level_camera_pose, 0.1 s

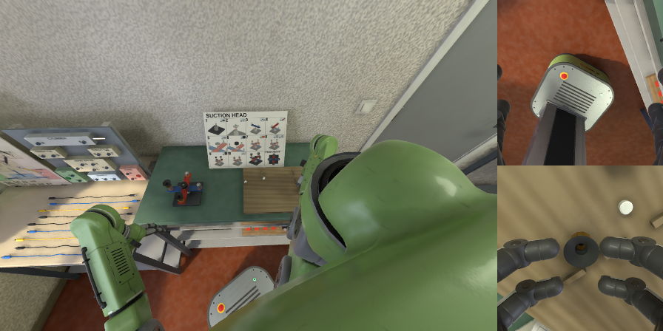R 275 686 435, 0 100 0, -58 -1 -81, 29, tips 18 -23 131, 18 23 131, -18 23 131, -18 -23 131. L -387 676 146, 0 100 0, 44 0 90, 126, tips 18 74 147, 18 -74 147, -18 -74 147, -18 74 147. Base. Head -35 52. Camera 746, 0 78 62, 100 0 0
R569672359500600500442499419029t500500500i500500500m500500500r500500500 L403669286500600500544500590126t500500500i500500500m500500500r500500500 B500500500 E500500

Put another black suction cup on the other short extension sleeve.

R568673358500600500442499419029
